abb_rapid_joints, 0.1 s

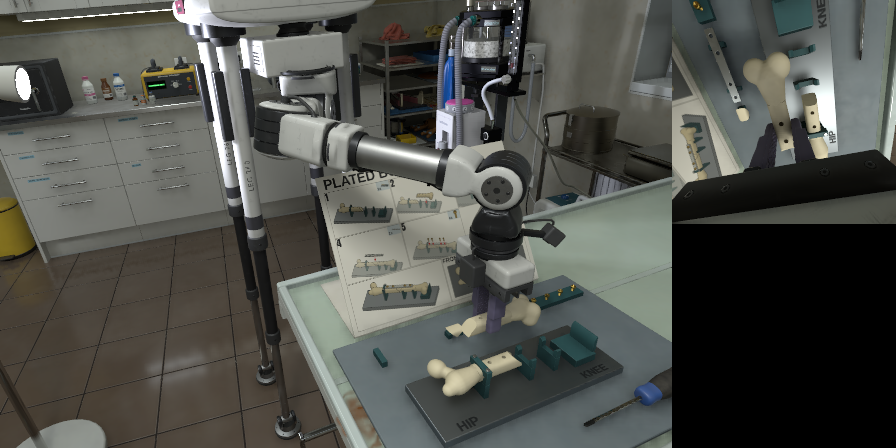R joints 35 100 -100 73 -78 83 -49, 858 9 109, -1 -1 -100, 100 -8 -1, 21. Torso joints 670. Base. Camera 1256 -398 552, -82 35 -45, 43 90 -7
MoveAbsJ [35.1,99.6,-100.3,73.4,-77.8,83.5,-48.9], vmax, fine, tool0;
g_MoveTo 20.9;
Set_torso [670.5];
Set_base [0.0,0.0,0.0];

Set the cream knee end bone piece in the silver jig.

MoveAbsJ [26.7,98.0,-100.8,63.2,-78.3,83.9,-50.9], vmax, fine, tool0;
g_MoveTo 0.2;
